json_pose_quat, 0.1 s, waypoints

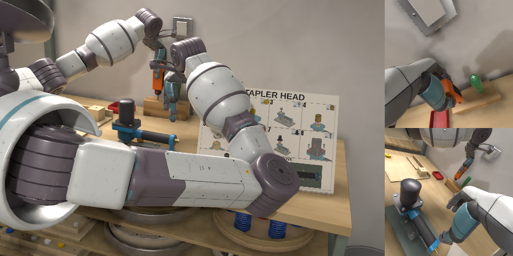R 738 -66 164, 2 5 -100, 79 61 5, 75, tips 21 10 154, 34 105 155, 9 106 155. L 1054 198 189, 0 0 -100, -93 -38 0, 37, tips 22 -29 153, 33 -85 155, 9 -87 154. Base. Camera -325 -712 594, 82 44 -37, 49 -87 6
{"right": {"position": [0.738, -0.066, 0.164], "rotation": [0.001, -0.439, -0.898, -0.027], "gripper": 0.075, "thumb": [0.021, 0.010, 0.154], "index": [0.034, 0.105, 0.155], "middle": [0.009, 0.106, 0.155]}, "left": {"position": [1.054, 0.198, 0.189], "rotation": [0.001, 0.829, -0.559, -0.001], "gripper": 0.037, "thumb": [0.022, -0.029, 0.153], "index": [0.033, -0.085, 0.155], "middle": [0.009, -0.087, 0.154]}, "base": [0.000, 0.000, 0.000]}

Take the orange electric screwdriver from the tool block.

{"right": {"rotation": [0.000, -0.440, -0.898, -0.028], "gripper": 0.074, "thumb": [0.022, 0.011, 0.154], "middle": [0.009, 0.106, 0.154]}, "left": {"rotation": [0.003, 0.825, -0.564, -0.002], "gripper": 0.022, "thumb": [0.026, -0.072, 0.137], "index": [0.031, -0.063, 0.148], "middle": [0.008, -0.067, 0.146]}}
